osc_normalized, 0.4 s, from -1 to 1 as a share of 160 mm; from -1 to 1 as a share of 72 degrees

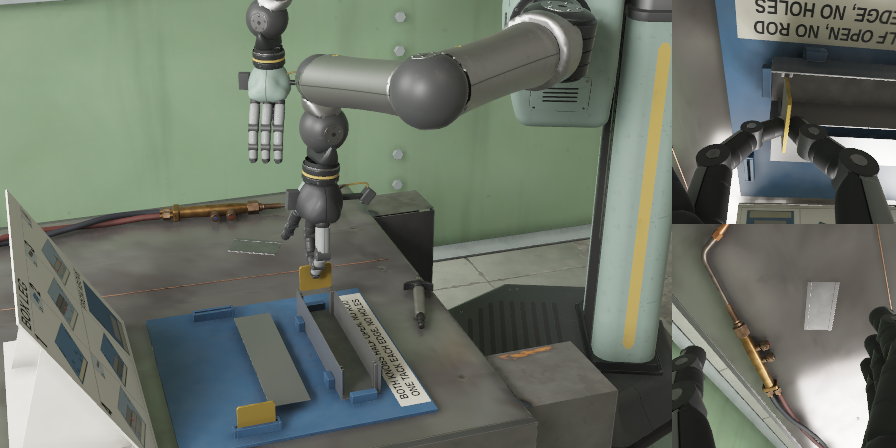R 558 -3 653, 0 0 -100, 0 100 0, 126, tips 0 -75 145, 23 74 147, 0 74 147, -23 74 147. L 439 323 562, 8 5 -100, -39 92 2, 0, tips 0 10 146, 23 -104 128, 0 -6 144, -23 -103 129. Base. Camera 237 1800 1330, 10 -90 -42, -99 -11 -1

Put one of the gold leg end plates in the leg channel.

[0.000, 0.000, 0.000, 0.000, 0.000, 0.000, -1.00, 0.000, 0.000, 0.000, 0.000, 0.000, 0.000, 0.000, 0.000, 0.000, 0.000, 0.000, 0.000, 0.000, -0.002, -0.120, 0.009, 0.000, 0.005, 1.00, 0.000, 0.000, 0.000, 0.000, 0.000, 0.000, 0.000, 0.000, 0.000, 0.000, 0.000, 0.000, 0.000, 0.000, 0.000]
